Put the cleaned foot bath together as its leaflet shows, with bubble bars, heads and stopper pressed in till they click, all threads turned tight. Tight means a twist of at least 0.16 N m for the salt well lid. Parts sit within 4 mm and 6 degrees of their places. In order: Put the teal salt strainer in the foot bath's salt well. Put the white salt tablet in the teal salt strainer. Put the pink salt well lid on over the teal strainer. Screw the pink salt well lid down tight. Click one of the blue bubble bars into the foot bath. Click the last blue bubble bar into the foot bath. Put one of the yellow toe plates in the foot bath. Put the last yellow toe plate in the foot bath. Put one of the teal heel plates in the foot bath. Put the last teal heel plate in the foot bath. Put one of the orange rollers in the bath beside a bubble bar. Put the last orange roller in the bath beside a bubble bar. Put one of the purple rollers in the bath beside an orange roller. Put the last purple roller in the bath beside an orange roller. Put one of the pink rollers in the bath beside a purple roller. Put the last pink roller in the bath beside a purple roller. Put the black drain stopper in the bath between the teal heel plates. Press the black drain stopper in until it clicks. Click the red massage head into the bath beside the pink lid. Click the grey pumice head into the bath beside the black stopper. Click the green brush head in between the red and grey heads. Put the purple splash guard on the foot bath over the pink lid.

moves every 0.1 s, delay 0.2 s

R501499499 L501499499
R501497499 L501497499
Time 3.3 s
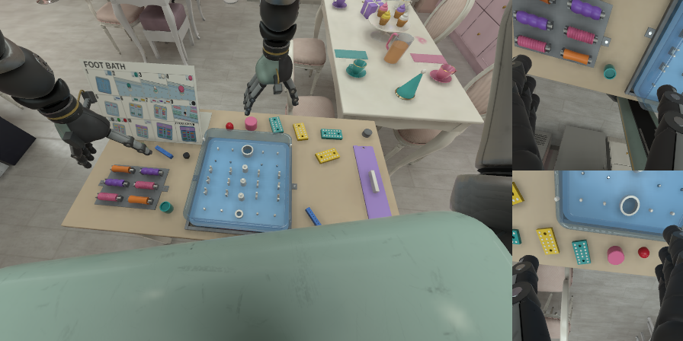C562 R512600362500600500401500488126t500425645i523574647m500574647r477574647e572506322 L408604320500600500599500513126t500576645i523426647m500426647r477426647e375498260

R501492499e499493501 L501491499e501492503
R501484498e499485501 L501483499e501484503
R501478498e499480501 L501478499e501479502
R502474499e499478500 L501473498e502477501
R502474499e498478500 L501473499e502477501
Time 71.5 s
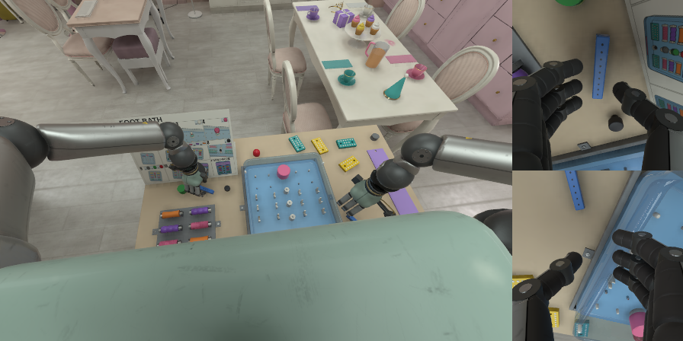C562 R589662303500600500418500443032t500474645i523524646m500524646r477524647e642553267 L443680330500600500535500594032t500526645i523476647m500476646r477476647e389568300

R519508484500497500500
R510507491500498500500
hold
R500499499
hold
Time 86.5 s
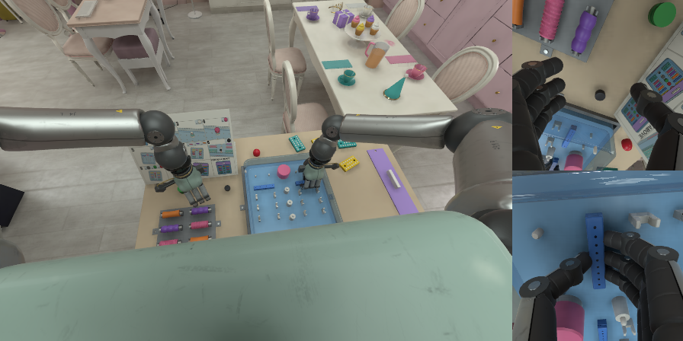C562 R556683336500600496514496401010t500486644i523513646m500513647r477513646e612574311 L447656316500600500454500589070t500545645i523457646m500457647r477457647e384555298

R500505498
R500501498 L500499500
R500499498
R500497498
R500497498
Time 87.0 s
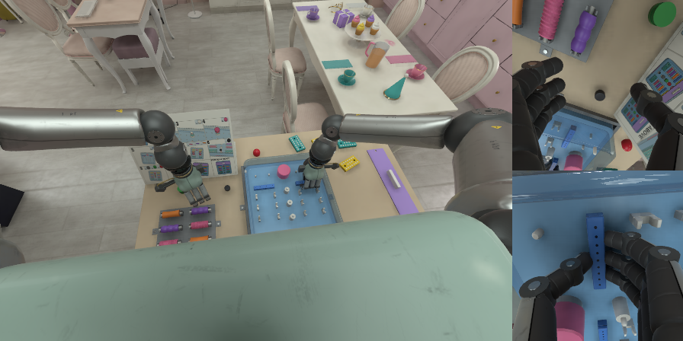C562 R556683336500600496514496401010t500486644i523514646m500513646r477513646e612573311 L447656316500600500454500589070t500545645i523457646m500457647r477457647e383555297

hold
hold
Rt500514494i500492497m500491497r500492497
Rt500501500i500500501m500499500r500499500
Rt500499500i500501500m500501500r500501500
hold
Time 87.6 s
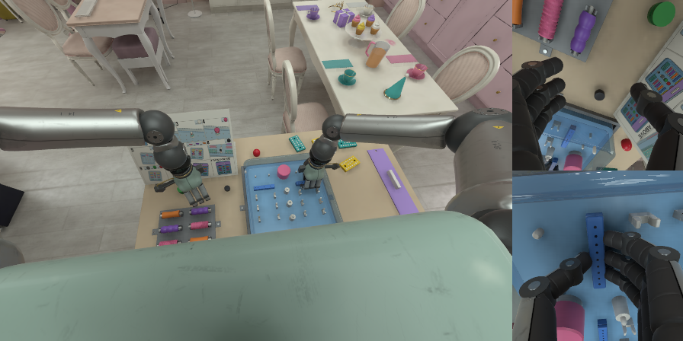C562 R556683335500600496514496401012t500485644i523514646m500514647r477514647e612573310 L447656316500600500454500589070t500545645i523457646m500457647r477457647e383555297

Rt500500499i500501499m500501499r500501499
Ri500501500m500501500r500501500
Rt500497499i500505500m500505500r500505500
Rt500495500m500506500r500506500
Rt500494500
Rt500497501i500502500
R500494499
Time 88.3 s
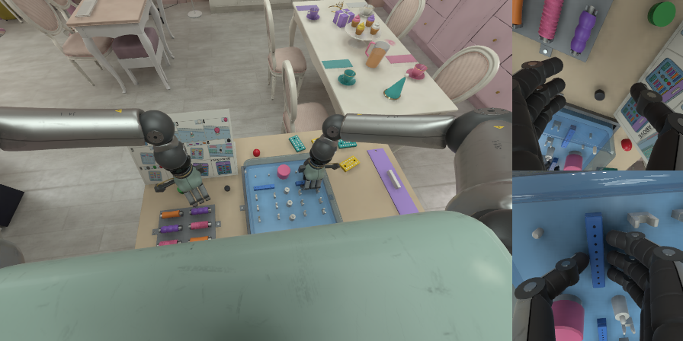C562 R556682335500600496514496401020t500481644i523519646m500519647r477518647e612573310 L447656316500600500454500589070t500545645i523457646m500457647r477457647e383555297

R500486499e500491503
R500477499500499500500
R500469499500498500500
R500469499500490500500
R500476499501477500500
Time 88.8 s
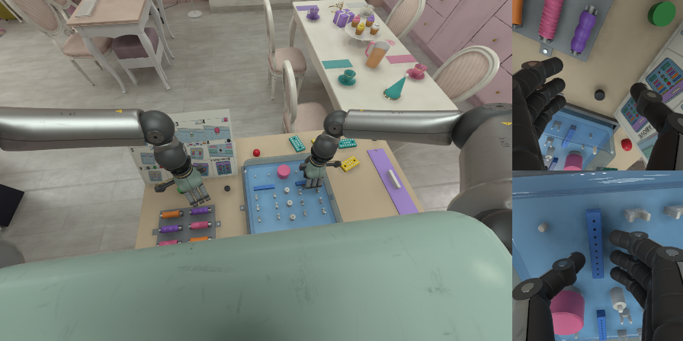C562 R556677335500600496514496401026t500478645i523521646m500521647r477521646e613570310 L447656316500600500454500589070t500545645i523457646m500457647r477457647e383555297

R500483499501469500500
R500487499501467500500
R500487499501466500500
R500488499501466501500
R500488499501466501500
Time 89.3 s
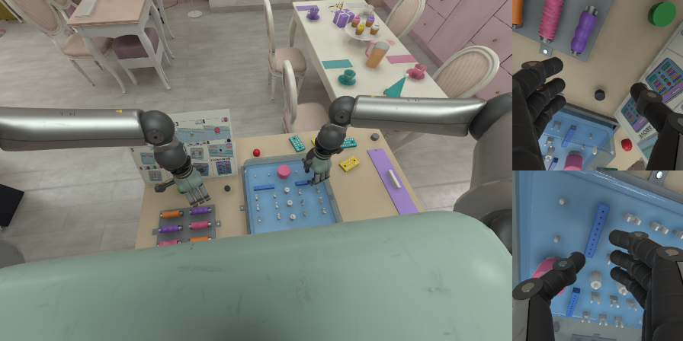C562 R556665335501600498554497416026t500478645i523521646m500521647r477521646e616563310 L447656316500600500454500589070t500545645i523457646m500457647r477457647e383555297

R500488498501467501500e501489501
R500488498501467501500t500496500i500504500m500503500r500504500
R500490499501468501500t500493500i500507500m500507500r500507500
R500494499500477501500t500490500i500510500m500510500r500510500
R500497499500490500500t500489500i500511500m500511500r500511500
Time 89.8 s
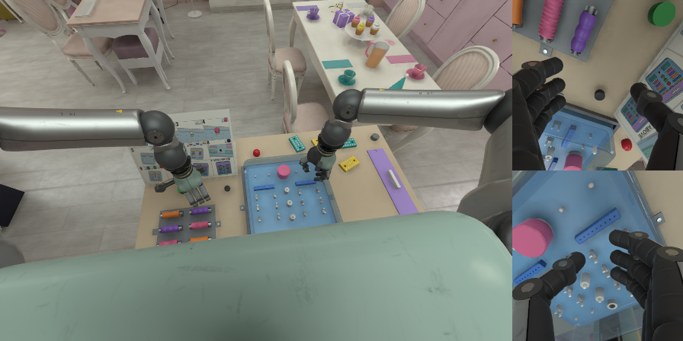C562 R556658335500600500596500472029t500476645i523522646m500523647r477523647e618558310 L447656316500600500454500589070t500545645i523457646m500457647r477457647e383555297

Rt500488500i500512500m500511500r500511500
Rt500488500i500512500m500511500r500512500
Rt500487500i500512500m500512500r500512500
Rt500487500i500512500m500512500r500512500
Rt500487500i500511500m500512500r500512500
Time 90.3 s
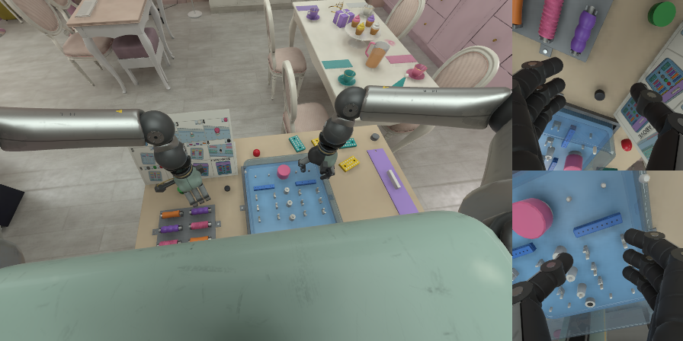C562 R556657335500600500599500486057t500462645i523537646m500537647r477537647e618557310 L447656316500600500454500589070t500545645i523457646m500457647r477457647e383555297

Rt500487500i500511500m500512500r500511500
Rt500488500i500511500m500512500r500511500 B500498500
Rt500491500i500509500r500508500 B502493500
B504483500
B507473500
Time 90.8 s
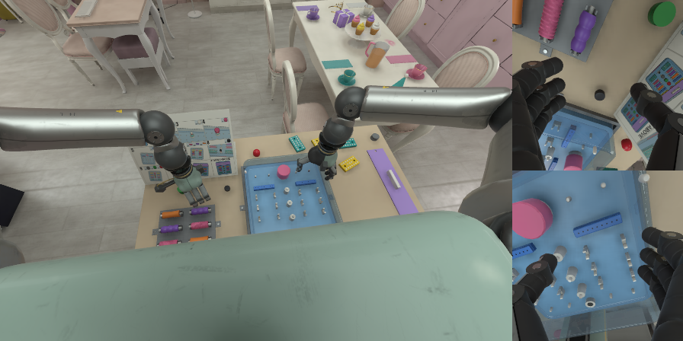C562 R556657335500600500599500486097t500443646i523556647m500557647r477557647e619557310 L448656316500600500454500589070t500545645i523457646m500457647r477457647e384555297

B509464501
B511455500
B513448500
B514443501
B515439501
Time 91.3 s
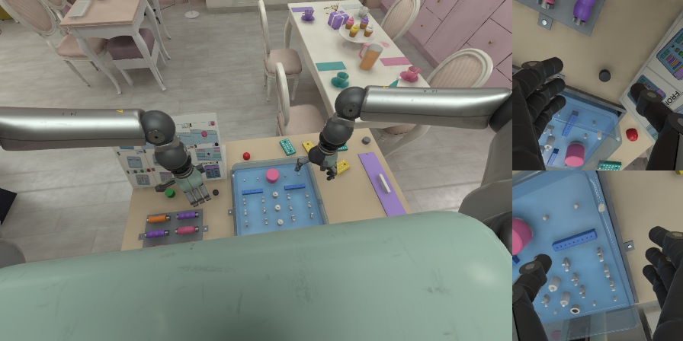C562 R556657335500600500599500486102t500439646i523560647m500559647r477559647e619557310 L448656316500600500454500589070t500545645i523457646m500457647r477457647e384555297

B516437500
B516437500
B515438501
B515438501
B514444501
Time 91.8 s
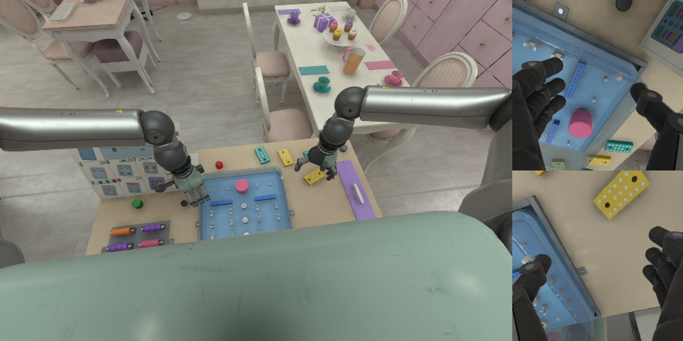C562 R555657335500600500599500486103t500439646i523560647m500559647r477559647e617557310 L447656316500600500454500589070t500545645i523457646m500457647r477457647e383555297

B512450500
B511456500
B509464500
B507473500
B504483500
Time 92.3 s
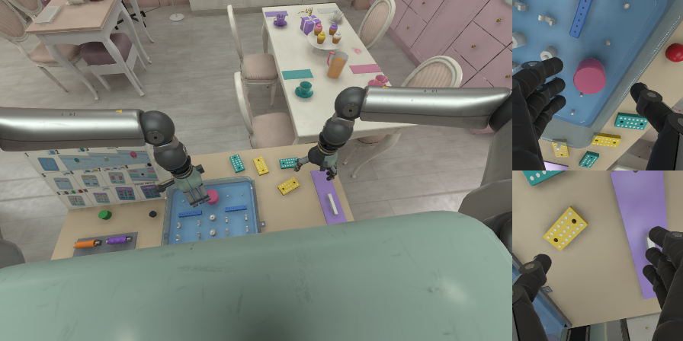C562 R555657335500600500599500486103t500439646i523560647m500559647r477559647e616557309 L447656316499600500454500589070t500545645i523457646m500457647r477457647e382555296

B502493500
hold
hold
hold
hold
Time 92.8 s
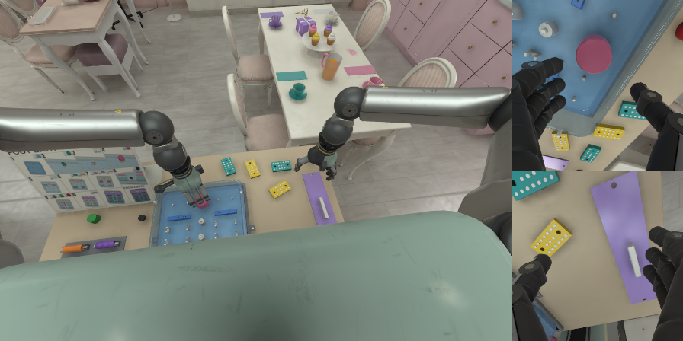C562 R555657335500600500599500486103t500439646i523560647m500559647r477559647e617557310 L447656316500600500454500589070t500545645i523457646m500457647r477457647e383555297

hold
hold
hold
hold
L506499505t500502500i500498500m500498500r500498500
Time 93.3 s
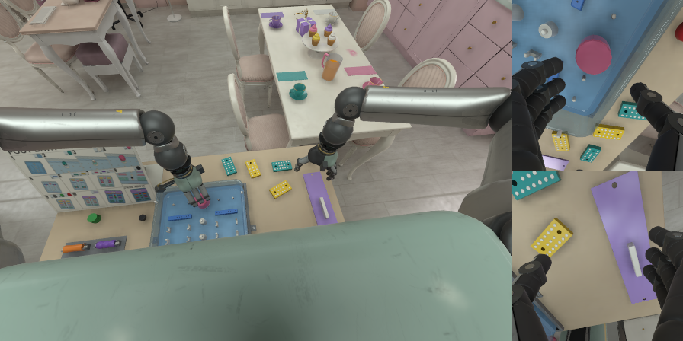C562 R556657335500600500599500486103t500439646i523560647m500559647r477559647e617557310 L447656316500600500454500589070t500545645i523457646m500457647r477457647e383555297

L515498513t500505500i500495500m500494500r500495500
L525497520t500508500i500492500m500491500r500491500
L532497526501500499500t500511500i500490500m500489500r500489500
L536497530t500512500i500489500m500489500r500489500
L538497532i500491500m500491500r500492500
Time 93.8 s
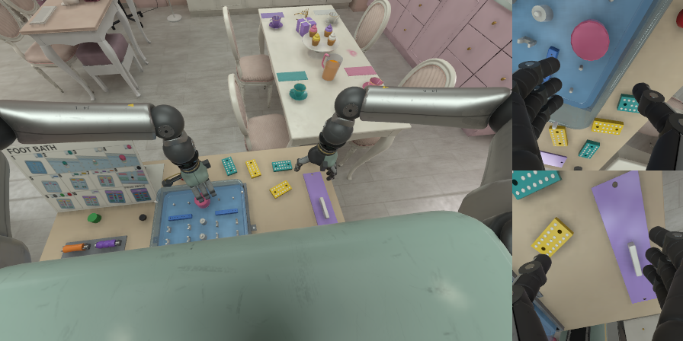C562 R556657335500600500599500486103t500439646i523560647m500559647r477559647e618557310 L454656321500600500454500589079t500549645i523452647m500452647r477452647e390555302

L540498533501500499500
L540501534501500498500e542502518
L538507533501500498500e542504515
L536514531e544509512
L533524528501501499500
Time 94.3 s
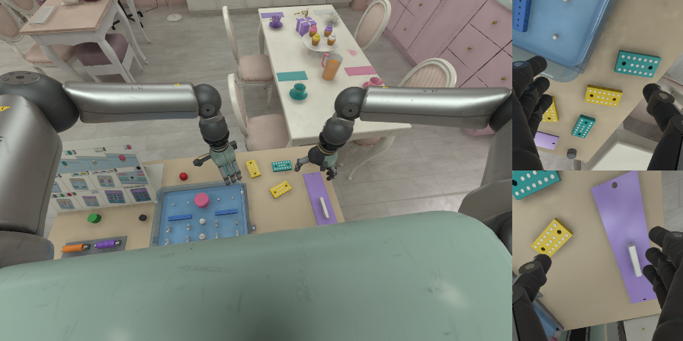C562 R556657335500600500599500486103t500439646i523560647m500559647r477559647e618557310 L475655339502600501454500589102t500560646i523440647m500440647r477441647e411556313

L528532524501501498500
L518537515
L510539509502500499500
L504533504
L501524500
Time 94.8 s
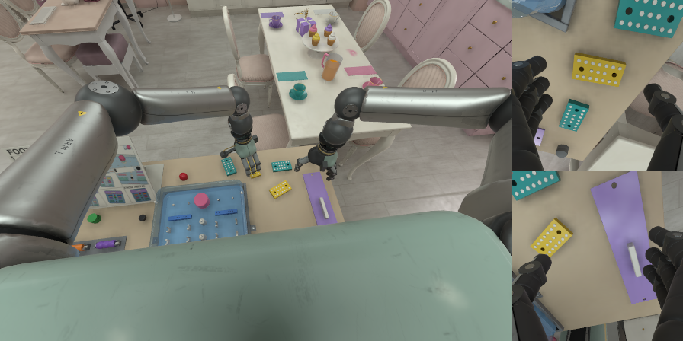C562 R555657335500600500599500486103t500439646i523560647m500559647r477559647e617557309 L492670353504600500454502589103t500561646i523440647m500440647r477441647e433565317

L499512499
hold
hold
hold
hold
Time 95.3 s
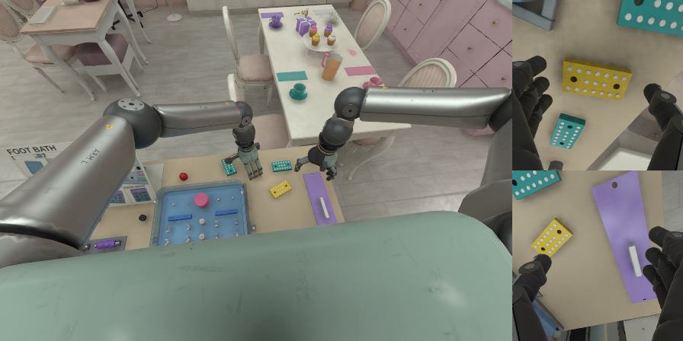C562 R555657335500600500599500486103t500439646i523560647m500559647r477559647e617557309 L493681355505600502454501589103t500561646i523440647m500440647r477441647e438572316

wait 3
L501506499
L502512500500499500500
L502515499
L500515499t500498500i500501500r500501500
L499513498i500503500m500503500r500502500
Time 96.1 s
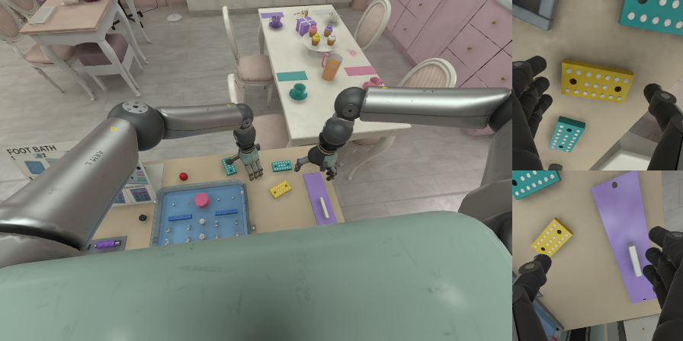C562 R555657335500600500599500486103t500439646i523560647m500559647r477559647e617557310 L494685355505600502454501589103t500561646i523440647m500440647r477441647e440575315

L499509498t500496500i500501500m500499500r500501500
L499504499t500500499i500501500
Lt500497500i500504500m500502500r500503500
Lt500494500i500507500m500507499r500507500
Lt500491500i500510500m500510499r500510500
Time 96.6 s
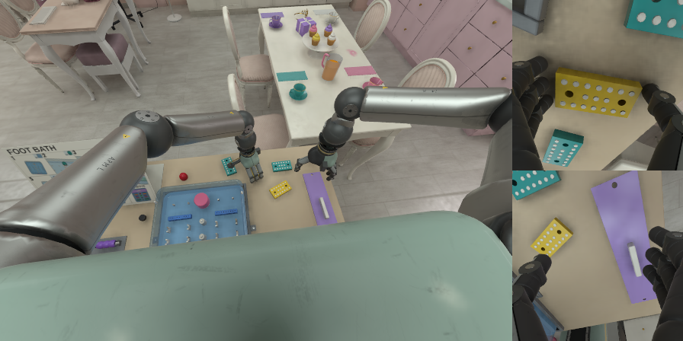C562 R555657335500600500599500486103t500439646i523560647m500559647r477559647e617557310 L494690355505600502454501589101t500558645i523442647m500440647r477442647e442578314

Lt500491500i500505500m500510500r500509500
Lt500504500i500506500m500504500r500499500
Lt500503500i500501500m500501500r500501500
Lt500496500i500503500m500502500r500503500
Lt500488500i500507500m500507500r500508500
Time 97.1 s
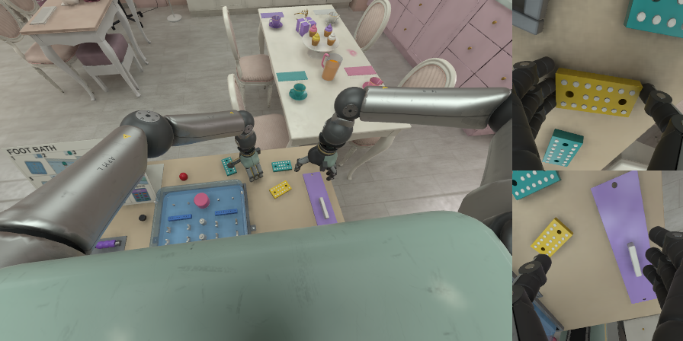C562 R555657335500600500599500486103t500439646i523560647m500559647r477559647e617557310 L494690355505600502454501589088t500555645i523449646m500449647r477447647e442578314

L499498499t500485500i500509500m500509500r500509500
L499490499500501500500m500509500r500509500
L499479499500502499500t500486500i500506500m500511500r500511500
L499466499500508499500t500485500i500503500m500512500r500512500
L498457497499514499500
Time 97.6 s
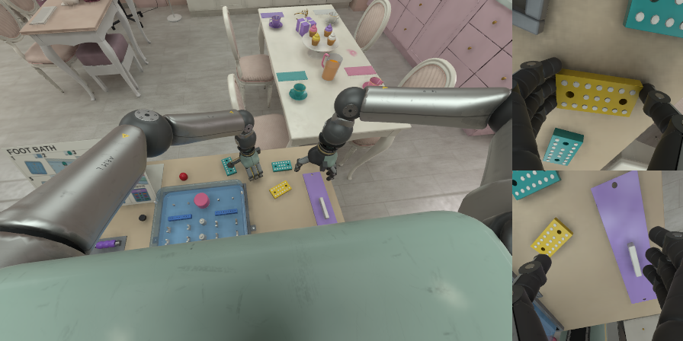C562 R555657335500600500599500486103t500439646i523560647m500559647r477559647e617557309 L494689355505600501454501589086t500554645i523456646m500450646r477448646e442577314

L491453494498519499500e483464508
L482455489498523500500
L470466482498525500500
L460478476497527499500
L455488472497528499500
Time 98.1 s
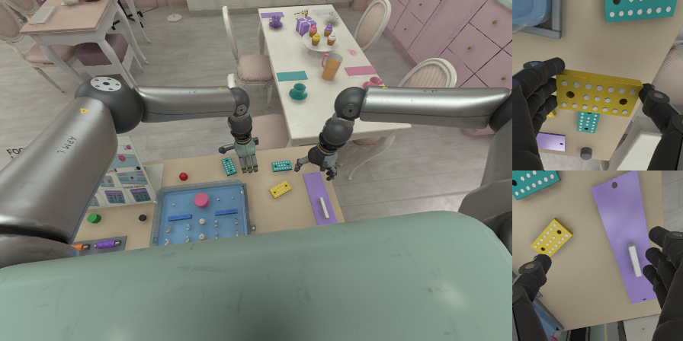C562 R555657335500600500599500486103t500439646i523560647m500559647r477559647e617557309 L490667353506600499481502598085t500553645i523458646m500451646r477449646e431561318

L454494472497529500500
L454496472497531501500
L454497472497531501500
L454497471497530501500
L454497471497530501500e474484487
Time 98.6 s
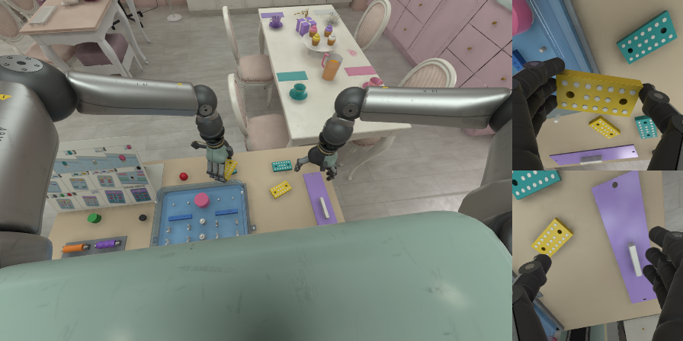C562 R556657335500600500599500486103t500439646i523560647m500559647r477559647e618557309 L467660339503600492536507593085t500553645i523458646m500451646r477449646e410550313

L454497471497529501500e475483486
L455498472498528501500e471493482
L454502471498527502500e465509477
L455507472498525502500e467513476
Re499500501 L463518477499522502500e475519480
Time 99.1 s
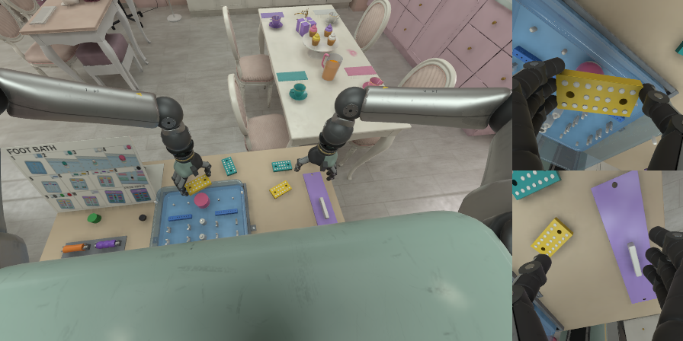C562 R556657335500600500599500486103t500439646i523560647m500559647r477559647e618557309 L441659324495599488580511559085t500553645i523458646m500451646r477449646e393543304

L473526483500518502500e485524486
L485528489499512501500
L496522496500506500500
L500512499
hold
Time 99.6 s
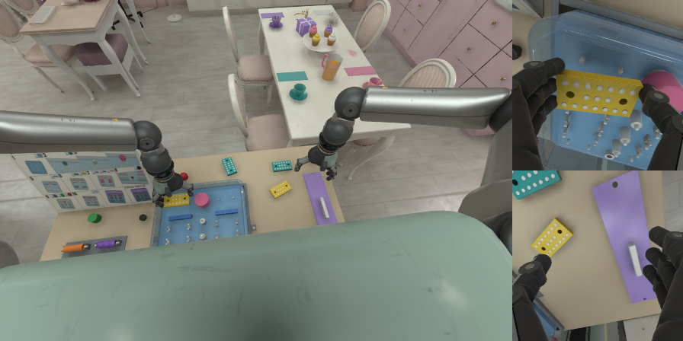C562 R556657335500600500599500486103t500439646i523560647m500559647r477559647e618557310 L424670314488599489596514526085t500553645i523458646m500451646r477449646e381553295

hold
hold
L498502502500502501500
L497506505500504501500e502509501
L498509504500504500500e500514498
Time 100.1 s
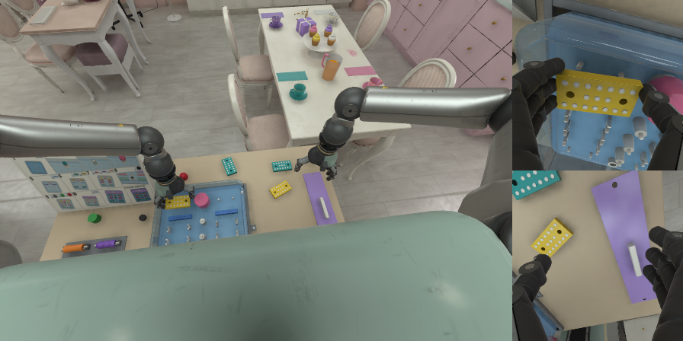C562 R556657335500600500599500486103t500439646i523560647m500559647r477559647e618557310 L424673313488599490596514524085t500553645i523458646m500451646r477449646e381555295

L499510500e500512498
L499510499
L500510499
L500508499
L500505498
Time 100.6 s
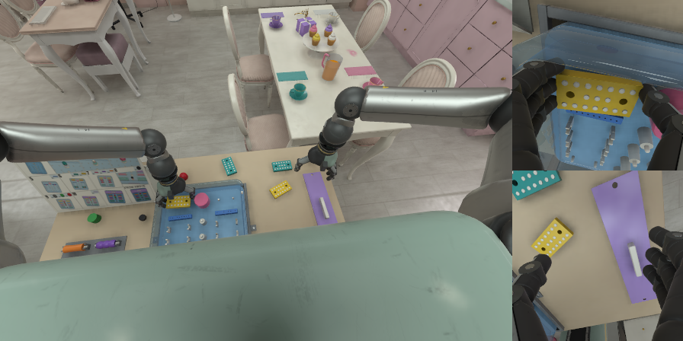C562 R556657335500600500599500486103t500439646i523560647m500559647r477559647e618557310 L423678315487599490597515519085t500553645i523458646m500451646r477449646e382560295

L500505498
L499505499
hold
hold
hold
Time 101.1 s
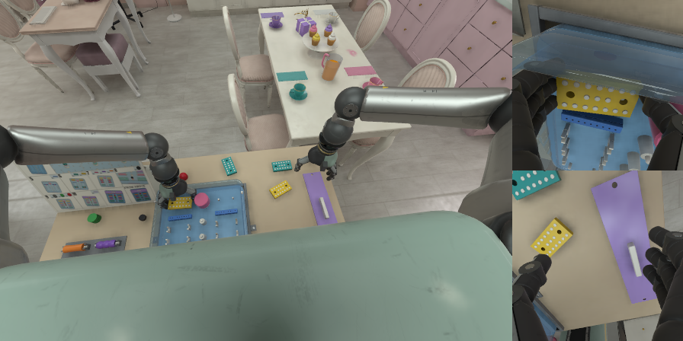C562 R556657335500600500599500486103t500439646i523560647m500559647r477559647e618557310 L423682315487599490597515520085t500554645i523459646m500451647r477449646e383562295

Lt500492500m500506500r500506500
Lt500500499m500500501r500500501
Lt500501500i500499500m500499500r500499500
Lm500499500r500499500
Lt500500501i500498500m500499500r500499500
Lt500501500i500497500m500498500r500498500
Lt500504500i500494500m500494500r500495500
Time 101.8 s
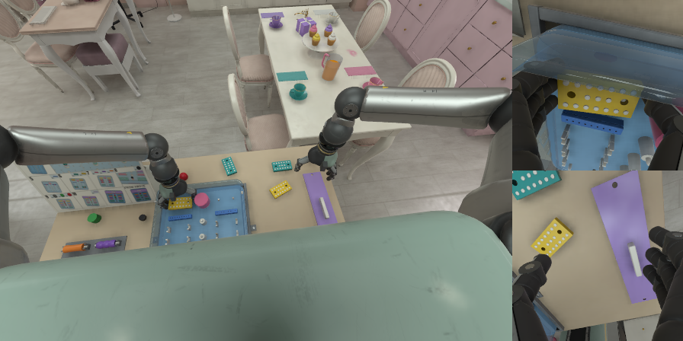C562 R556657335500600500599500486103t500439646i523560647m500559647r477559647e618557310 L423682315487599490597515520088t500556644i523459646m500450647r477448647e383562295

Li500491500m500492499r500496500
Lt500503500i500490500m500492499
Li500492500m500491499
Li500491500r500497500
Li500491499m500491498
R496502499500498500500 L499497498500500501500t500501499i500493499m500494498r500500499
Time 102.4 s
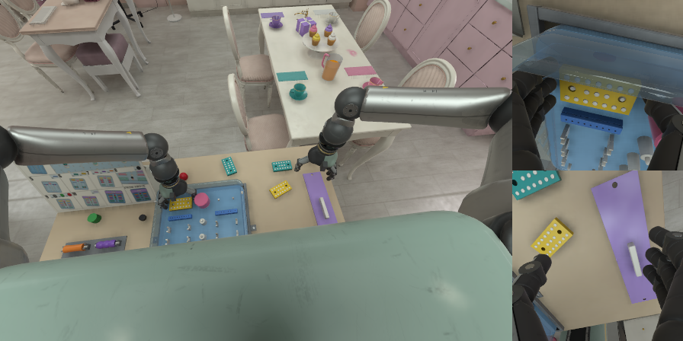C562 R556657335500600500599500486103t500439646i523560647m500559647r477559647e618557310 L423682315488599490597514520092t500556645i523451647m500447647r477445647e383562295

R489507498500496500500 L499493498t500499499i500495499m500496498r500500499
R480513497499492500500 L499487499t500495499i500500499m500502499r500504499
R471519496499486500500 L500482499t500495500i500502499m500505500r500506500
R465523496499481500500 L500481499r500506500
R461527496498477499500 L500481500i500501500r500502500
